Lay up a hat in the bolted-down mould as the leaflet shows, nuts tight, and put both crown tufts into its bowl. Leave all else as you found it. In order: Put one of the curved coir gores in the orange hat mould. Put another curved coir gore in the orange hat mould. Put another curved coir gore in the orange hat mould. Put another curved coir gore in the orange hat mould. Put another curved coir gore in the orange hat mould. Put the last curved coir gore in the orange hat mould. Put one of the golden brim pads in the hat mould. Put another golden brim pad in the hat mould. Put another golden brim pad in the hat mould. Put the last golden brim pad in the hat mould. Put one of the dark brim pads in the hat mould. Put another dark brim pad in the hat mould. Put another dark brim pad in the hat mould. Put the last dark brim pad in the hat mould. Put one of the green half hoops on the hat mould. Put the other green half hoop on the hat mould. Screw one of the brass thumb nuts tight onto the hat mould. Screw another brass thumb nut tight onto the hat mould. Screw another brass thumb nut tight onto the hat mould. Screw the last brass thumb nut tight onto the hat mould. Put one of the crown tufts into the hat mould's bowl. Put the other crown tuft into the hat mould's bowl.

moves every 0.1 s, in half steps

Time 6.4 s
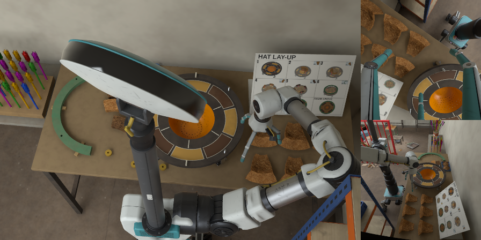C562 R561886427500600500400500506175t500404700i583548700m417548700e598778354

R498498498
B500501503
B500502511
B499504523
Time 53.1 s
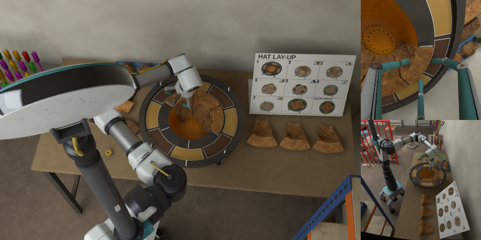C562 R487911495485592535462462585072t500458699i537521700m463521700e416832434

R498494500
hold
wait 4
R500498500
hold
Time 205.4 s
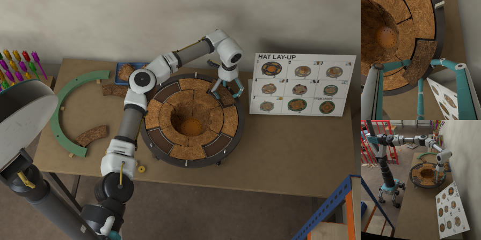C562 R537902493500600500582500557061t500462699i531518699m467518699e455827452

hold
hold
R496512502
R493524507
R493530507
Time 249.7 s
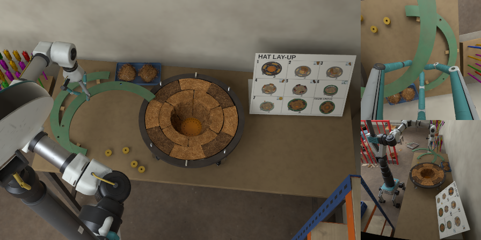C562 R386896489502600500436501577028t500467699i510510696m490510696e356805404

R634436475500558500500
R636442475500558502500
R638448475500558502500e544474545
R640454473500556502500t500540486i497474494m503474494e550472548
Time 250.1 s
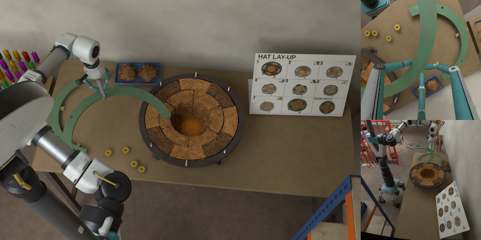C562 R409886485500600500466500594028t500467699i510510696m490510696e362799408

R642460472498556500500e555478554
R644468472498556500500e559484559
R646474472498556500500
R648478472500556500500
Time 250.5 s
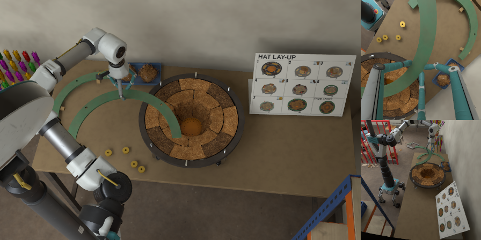C562 R433880481499600500499500600028t500466699i510509696m489509696e371794417

R650482472500558502500
R650484472500558502500e588500573
R650488472498558502500e598500572
R650492472498556502500e604502570
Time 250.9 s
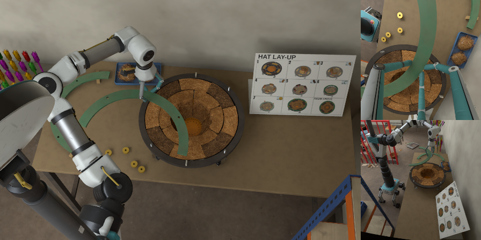C562 R459878477498600501533500595028t500466699i510509696m489509696e385793428

R648496472498556500500e610512569
R646502472498556500500e612518565
R646510470498556502500
R644516472498556502500
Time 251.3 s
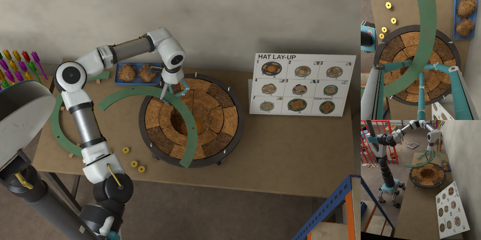C562 R484879474497600500562502578028t500466699i510509696m489509696e403795439

R644522472498558502500
R644528472498558502500
R642536472498556502500e636550539
R642542472498556502500e639556531
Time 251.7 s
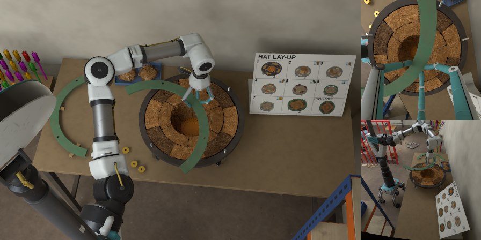C562 R508884470495600500585504553028t500466699i510509696m489509696e425802448

R640548473498556502500e638564523
R638550473498558500500
R638552473496556500500
R636552473496556502500t500541486i498474495m503475495
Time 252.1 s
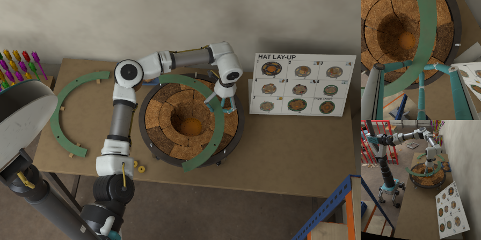C562 R532892466494600500597505522028t500466699i510509696m489509696e448813451

R624550474498550502500
R603542478498542502500
R575530484500530500500
R545516488500520500500
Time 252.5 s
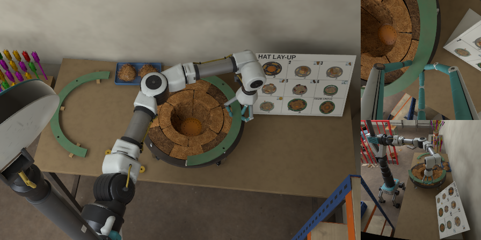C562 R552900463493600500600507495028t500466699i510510697m489510696e467830449

R523506492
hold
hold
hold
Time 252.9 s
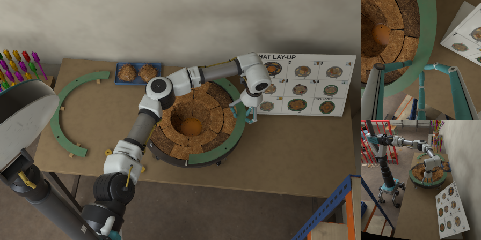C562 R555902462493600500599507491028t500466699i510510697m489510696e471833448

hold
hold
R496498498
R494498500
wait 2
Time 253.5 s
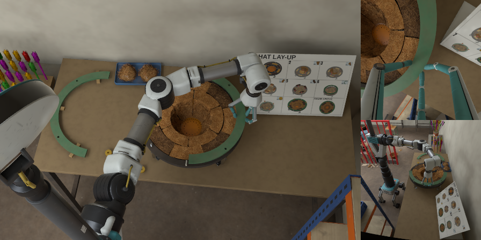C562 R555902462493600500599507491028t500466699i510510697m489510696e470833448

hold
R498502496500502502500
R498508496
R498516496
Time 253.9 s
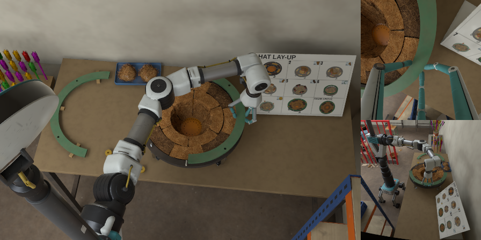C562 R554903462493600500599507490028t500466699i510510697m489510696e470833448

R498518496
R498520496500500502500
R498518498
R498520498
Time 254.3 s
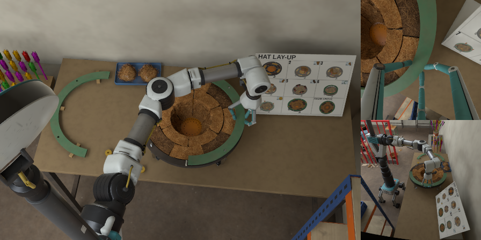C562 R554907462492600500599508490028t500466699i510510697m489510696e471834448

R498518498
R496512496
hold
hold
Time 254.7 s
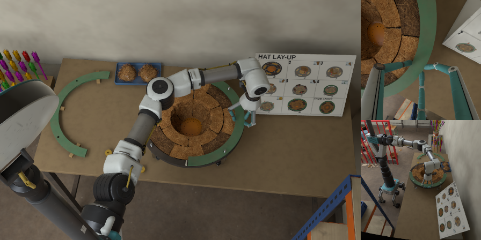C562 R554909462492600500599508490028t500466699i510510697m489510696e471834448

hold
R498498498t500522495i496491498m504492498
Rt500501500i500500501m500500501
Rt500499500i501500500m499500500
Rt500498500i502500500m498500500
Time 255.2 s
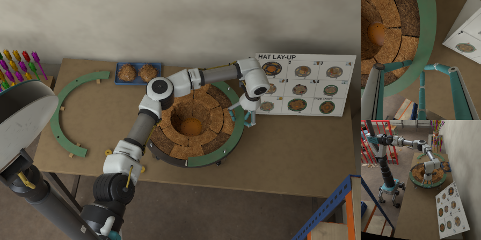C562 R554909462492600500599508490031t500464699i510511697m490511697e471834448

R500498498500500500500t500499500i503500500m497500500
Rt500498499i504501500m496500500
R498498498t500492500i517506502m484506502
Rt500490500i521509502m480508502
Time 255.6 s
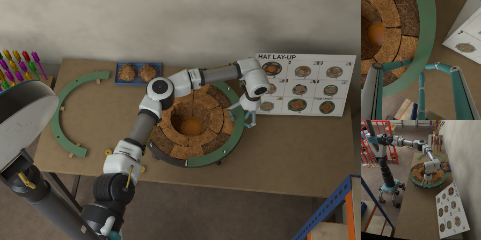C562 R554909462492600500599508490042t500460699i517513697m483513697e471834448

Rt500494501i517507502
Rt500500501m492503501
Rt500503500
Rt500504500
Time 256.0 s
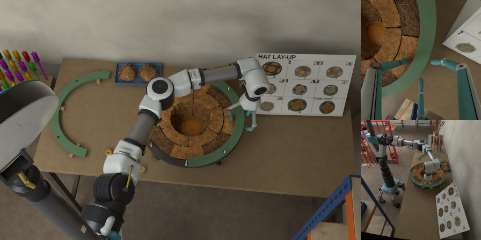C562 R554909462492600500599508490068t500456700i533520699m467519699e471834448

Rt500504499m499500500
Rt500504500
hold
Ri501500500
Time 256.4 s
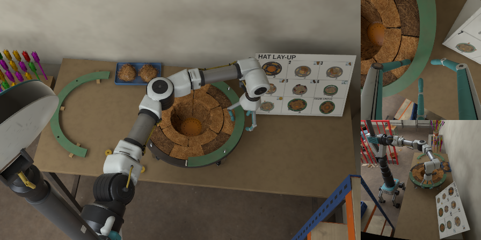C562 R554909462492600500599508490065t500461700i533520699m466520699e471834448

R498492498
R498472498
R488452499500496500500t500499500i501500500m499501500
R454448506502482498500
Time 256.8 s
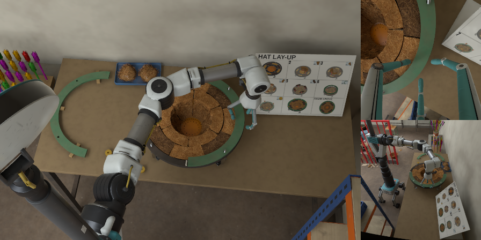C562 R553905462492600500599508491066t500460700i534520699m466520699e470834448

R415460511504466498500
R373472518504450498500
R347480520502440498500
R335486523502434498500e359390497
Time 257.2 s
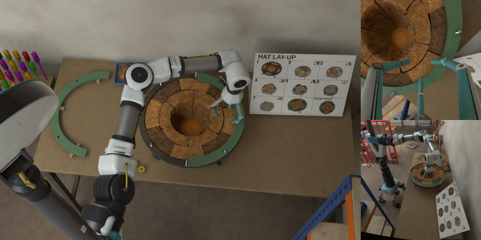C562 R533900466494600501598506520067t500460700i534520699m465520699e452816451

R332488526502432496500e359408487
R332492526502430498500e362424479
R332492526502432498500e367440473
R334496526502432498500e371452466
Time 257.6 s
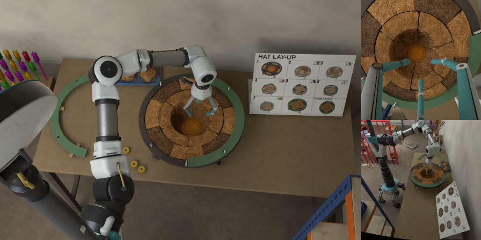C562 R504899470496600501582503557067t500460700i534520699m465520699e427800447

R336498525502432498500e376460460
R335500523500432498500e382468455
R335502523500434498500e386476451
R337506523500434498500e393482448
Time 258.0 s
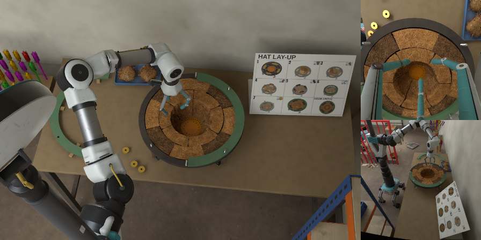C562 R476900475498600500553501585067t500460700i534520699m465520699e405792439

R338508525502434498500e399488446
R338510525502432498500e405496446
R336510525500432498500e411502445
R335512523500432498500e419506446
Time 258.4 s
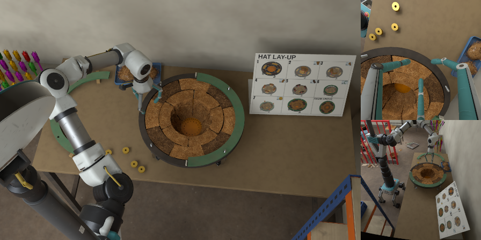C562 R447902479500600500515500599067t500460700i534520699m465520699e387790427

R336514525500434500500e426510448
R338516525500434500500e432518453
R340518525500434498500e438522457
R340522525500432498500e443528461
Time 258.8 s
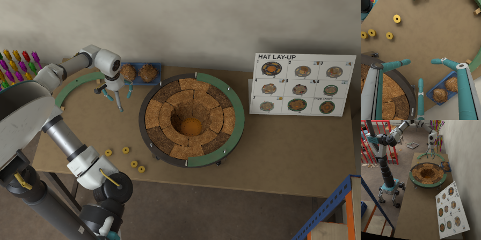C562 R419905484501600499476501597067t500460700i534520699m465520699e374792417

R337524523500432498500e449532466
R339528523500432500500e454540474
R339532523498432500500e460544481
R341536523498434498500e465552491
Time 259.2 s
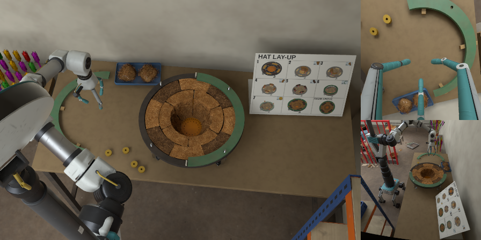C562 R391910488503600499439502580067t500460700i534520699m465520699e365797411

R342540525498434498500e470558496
R342542525500434498500e472566502
R343544525498432500500e475578508
R347544522498434500500e477592510
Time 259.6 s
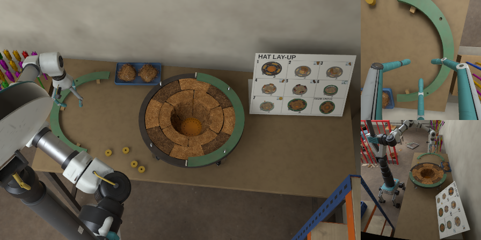C562 R364918492505600499413505550067t500460700i534520699m465520699e359807409

R353542522498438500500e479608516
R375538516498446500500e487602515
R401530512498456500500
R434518505500470502500
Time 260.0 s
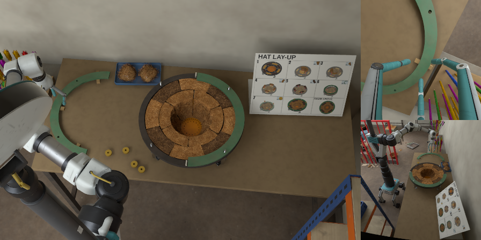C562 R343925495506600499402506521067t500460700i534520699m465520699e356823410

R462508503500482502500
hold
hold
R500498498
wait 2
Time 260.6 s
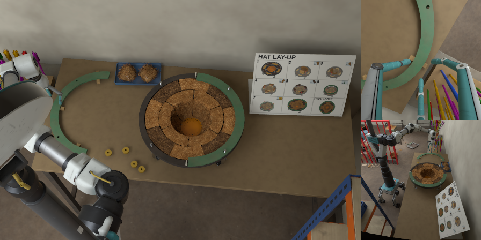C562 R340926496505600499401506515067t500460700i534520699m465520699e356826411

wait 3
R506496496
hold
R506496496
hold
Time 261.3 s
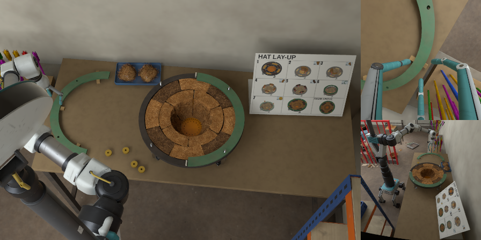C562 R340926496505600499401506515067t500460700i534520699m465520699e356826411

hold
R502498496
R500512496
R498528496
R498536496
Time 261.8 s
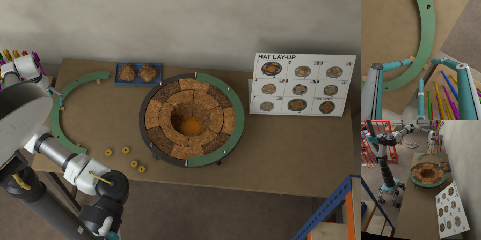C562 R340928496506600499401506515067t500460700i534520699m465520699e356827411

R500534496
R500528496
R502524496
R502516496
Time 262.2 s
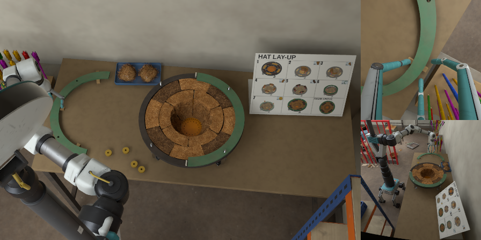C562 R340934496506600499401506515067t500460700i534520699m465520699e356831412

hold
hold
Rt500503500i498499500m502499500
Rt500509500i493496500m507496500
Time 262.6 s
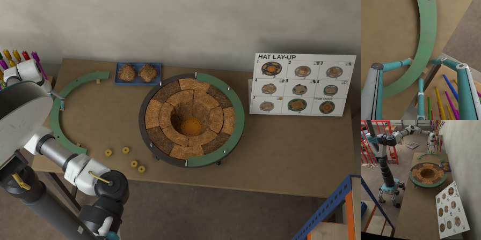C562 R340935495505600499401506515065t500461700i534519699m466520699e356832412

Rt500512500i490494500m510494500
Rt500512500i490494500m510494500
R500498498t500498500i490495500m510494500
Rt500511497i489493497m511493497
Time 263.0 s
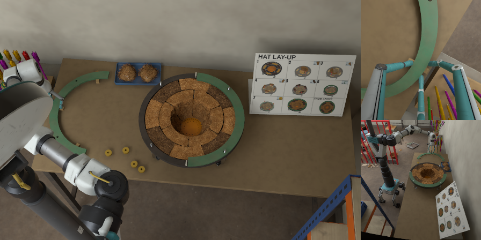C562 R340935496506600499401506515044t500467700i522514699m478514700e356832412

Rt500525492i477485491m523485491
Rt500537487i470479485m530480485
Ri475478487m525478487
Rt500538487i482474489m519475489
